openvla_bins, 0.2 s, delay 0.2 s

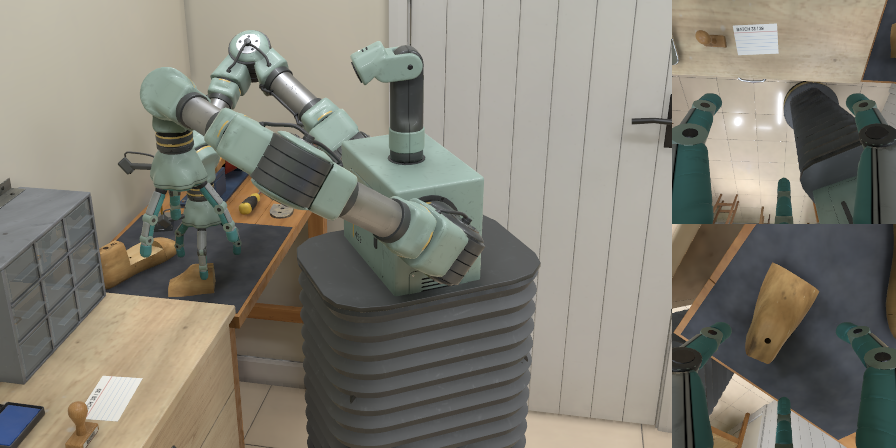R -286 75 2064, 3 90 43, -3 -43 90, 127, tips 0 -72 147, 62 36 147, -62 36 146. L -253 13 1556, 3 90 43, -33 -39 86, 142, tips 0 82 147, 71 -41 147, -71 -41 147. Base. Camera 1001, -3 -90 -43

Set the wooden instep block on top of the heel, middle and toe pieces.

128 134 131 128 128 128 214 128 132 128 125 126 128 132 126 128 128 128 128 128 128 128 255 128 128 128 128 128 128 128 128 128 128 128 128
